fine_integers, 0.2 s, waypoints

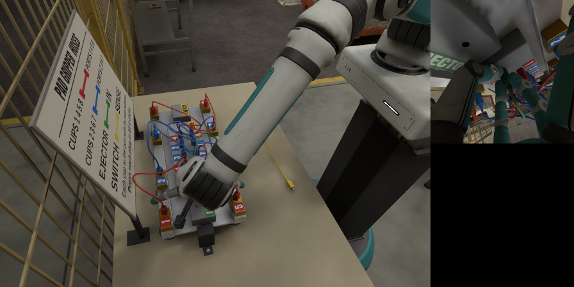R 649 119 113, 1 -62 -78, 0 -78 62, 13, tips 0 -12 145, 112 -36 130, 11 11 147, -11 11 147, -113 -37 129. Base. Camera 695 518 668, -16 -67 -73, -97 22 1
64863,11938,11258,24701,-11,97,1251,0,-1185,14499,11167,-3606,13033,1107,1078,14680,-1094,1093,14686,-11287,-3666,12916,0,0,0

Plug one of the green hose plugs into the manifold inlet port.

64529,11852,9846,24684,27,-45,3492,0,-2926,15266,11234,-3645,12870,-2794,96,12182,2807,-7,12087,-11263,-3677,12945,36,-24,4
